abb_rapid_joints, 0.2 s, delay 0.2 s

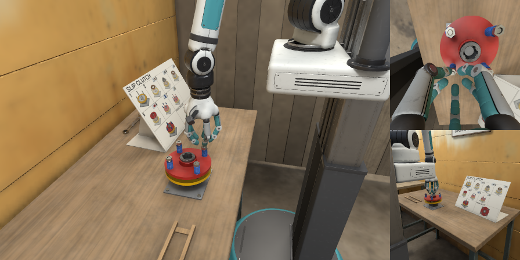R joints -36 32 134 0 14 91, 348 214 154, 0 0 -100, 57 -82 0, 30, tips 0 -23 147, 22 -7 147, 14 18 147, -13 18 147, -22 -7 147. Torso joints 893. Base. Camera 146 864 591, 28 -81 -51, -95 -30 -4
MoveAbsJ [-36.5,32.1,133.6,-0.1,14.4,91.5], vmax, fine, tool0;
g_MoveTo 29.8;
Set_thumb [0.0,-23.1,146.6];
Set_index [21.5,-7.4,146.9];
Set_middle [13.9,18.5,146.8];
Set_ring [-12.9,18.4,146.7];
Set_little [-22.2,-7.0,147.0];
Set_torso [893.0];
Set_base [0.0,0.0,0.0];

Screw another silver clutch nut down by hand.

MoveAbsJ [-34.9,32.0,131.4,-0.5,16.7,44.0], vmax, fine, tool0;
g_MoveTo 30.1;
Set_thumb [0.0,-23.2,146.6];
Set_index [21.1,-7.5,146.0];
Set_middle [14.0,18.6,146.7];
Set_ring [-13.0,18.9,146.5];
Set_little [-22.4,-7.0,146.9];
Set_base [0.2,0.2,0.0];
